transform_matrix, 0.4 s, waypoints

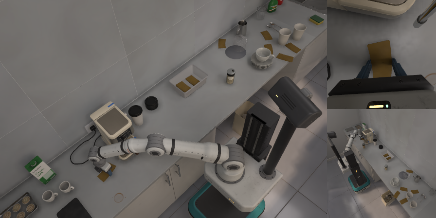R 576 -525 12, 0 1 -100, -26 97 1, 58. Base. Camera 647 333 1534, -33 -50 -80, -75 66 -11
matrix: -0.967 -0.256 0.003 0.576 -0.256 0.967 0.009 -0.525 -0.006 0.008 -1.000 0.012; gripper: 0.058
base: 0.000 0.000 0.000

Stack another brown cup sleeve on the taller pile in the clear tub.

matrix: -0.967 -0.256 0.003 0.577 -0.256 0.967 0.009 -0.524 -0.005 0.008 -1.000 0.041; gripper: 0.049
